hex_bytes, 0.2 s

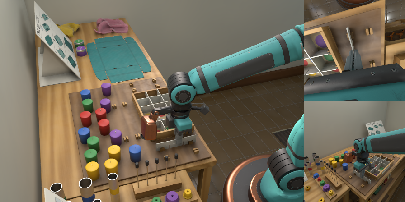R 86 786 815, 0 100 0, 30 0 -95, 2. Camera 827, -1 60 80, 100 1 0

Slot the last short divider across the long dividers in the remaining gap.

8008017FA800800800FF4
